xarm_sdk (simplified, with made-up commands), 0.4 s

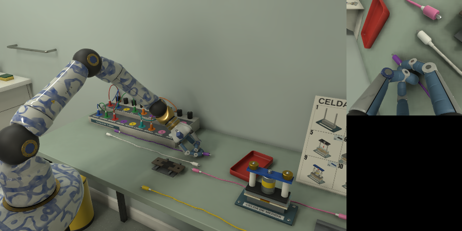R 595 -286 14, 11 -71 -70, -9 69 -72, 8, tips 0 21 118, 6 -2 141, -8 -3 141. Base. Camera -262 -752 626, 75 52 -41, 55 -83 -5
arm.set_servo_cartesian([594.7, -286.0, 14.3, -134.2, 0.6, -172.0])
arm.set_gripper_position(50)
arm.move_thumb(0.0, 21.3, 117.5)
arm.move_index(6.4, -1.8, 140.8)
arm.move_middle(-8.0, -3.2, 141.2)
base.move(0.0, 0.0, 0.0)

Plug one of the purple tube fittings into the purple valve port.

arm.set_servo_cartesian([593.2, -286.0, 22.6, -134.2, 0.6, -172.0])
arm.set_gripper_position(52)
arm.move_thumb(0.0, 21.6, 117.1)
arm.move_index(-8.0, -4.0, 131.6)
arm.move_middle(7.0, -3.2, 133.2)
